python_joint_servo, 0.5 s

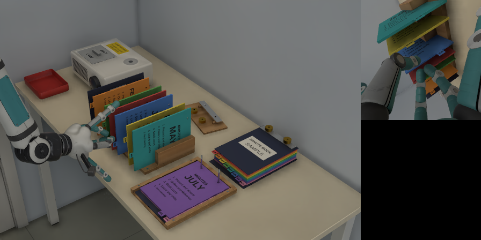R joints 56 58 103 109 61 101, 568 -383 873, 93 10 -36, -16 98 -15, 12, tips 0 -14 147, 112 -37 130, 8 11 146, -8 12 147, -111 -36 131. Torso joints 708. Base. Camera -52 -1415 1756, 54 62 -57, 76 -65 1
arm.servo_j([0.979, 1.005, 1.794, 1.908, 1.069, 1.759])
arm.gripper.move(0.012)
arm.move_thumb(0.000, -0.014, 0.147)
arm.move_index(0.112, -0.037, 0.130)
arm.move_middle(0.008, 0.011, 0.146)
arm.move_ring(-0.008, 0.012, 0.147)
arm.move_little(-0.111, -0.036, 0.131)
torso.move(0.708)
base.move(0.000, 0.000, 0.000)

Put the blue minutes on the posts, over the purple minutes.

arm.servo_j([0.926, 1.010, 1.806, 1.895, 1.096, 1.893])
arm.move_index(0.113, -0.037, 0.129)
arm.move_middle(0.008, 0.010, 0.145)
arm.move_ring(-0.008, 0.011, 0.147)
arm.move_little(-0.113, -0.037, 0.129)
